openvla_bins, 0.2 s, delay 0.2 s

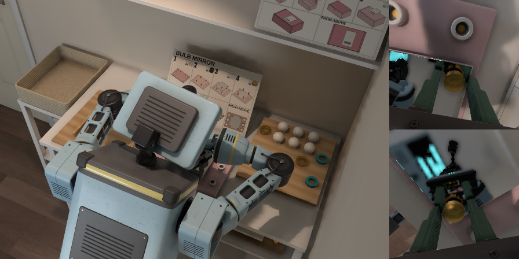R 11 175 1756, -1 68 74, 74 -49 46, 38. L -29 8 1906, -2 67 74, 47 -65 60, 38. Base. Camera 1470, 2 -68 -74

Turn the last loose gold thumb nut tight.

128 128 128 128 128 128 0 128 128 128 128 128 128 0 128 128 128
